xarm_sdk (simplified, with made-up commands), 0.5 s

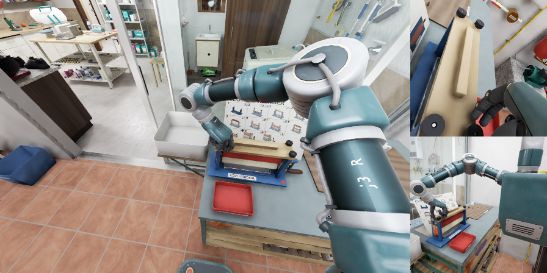R 510 5 196, 0 1 -100, -33 -94 -1, 36, tips 15 22 124, 24 72 125, 6 72 125, -10 40 66, -21 39 59. Base. Camera 134 10 633, 69 10 -72, 14 -99 0
arm.set_servo_cartesian([510.4, 5.5, 195.8, -179.6, 0.1, -19.5])
arm.set_gripper_position(314)
arm.move_thumb(15.2, 21.6, 124.0)
arm.move_index(23.7, 72.3, 125.3)
arm.move_middle(6.0, 71.8, 125.3)
arm.move_ring(-10.1, 40.4, 66.3)
arm.move_little(-21.0, 38.9, 59.3)
base.move(0.0, 0.0, 0.0)

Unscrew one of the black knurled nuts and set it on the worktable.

arm.set_servo_cartesian([510.3, 4.6, 196.3, -179.2, 0.4, -17.7])
arm.set_gripper_position(183)
arm.move_thumb(15.3, 26.6, 124.0)
arm.move_index(23.6, 62.7, 125.3)
arm.move_middle(6.0, 62.2, 125.3)
arm.move_ring(-10.2, 40.8, 66.5)
arm.move_little(-20.6, 38.8, 59.1)
